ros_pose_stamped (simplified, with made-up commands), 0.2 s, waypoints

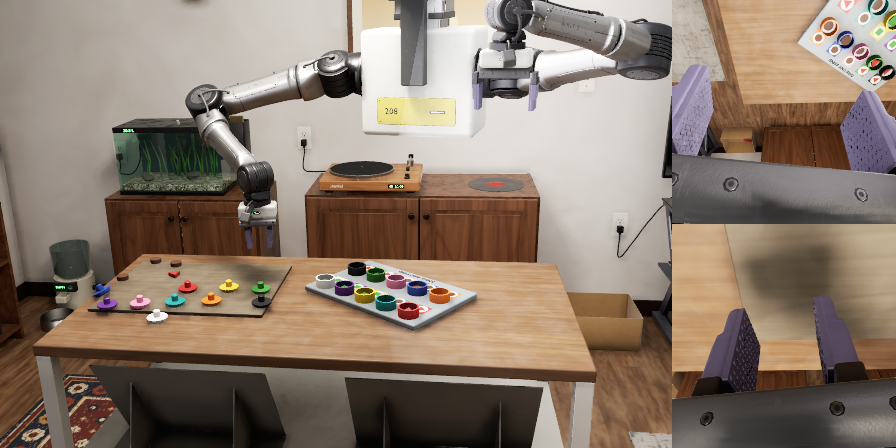R 330 -350 116, 0 0 -100, 37 -93 0, 42. L 448 280 502, 0 0 -100, 0 -100 0, 94. Base. Camera 1875 496 705, -88 -36 -30, -37 93 -3
right_pose: {position: {x: 0.3303, y: -0.3497, z: 0.1156}, orientation: {x: -0.982, y: -0.189, z: -0.001, w: 0.002}}
right_gripper: {position: 0.0415}
left_pose: {position: {x: 0.4482, y: 0.2803, z: 0.5023}, orientation: {x: 1.000, y: 0.001, z: 0.001, w: 0.000}}
left_gripper: {position: 0.0940}
base: {forward: 0.0000, left: 0.0000, turn_left: 0.000}

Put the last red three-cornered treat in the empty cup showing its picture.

right_pose: {position: {x: 0.3409, y: -0.4122, z: 0.1160}, orientation: {x: -0.987, y: -0.163, z: -0.001, w: 0.002}}
left_pose: {position: {x: 0.4480, y: 0.2804, z: 0.5022}, orientation: {x: 1.000, y: 0.001, z: 0.000, w: 0.000}}
base: {forward: 0.0000, left: 0.0003, turn_left: -0.001}
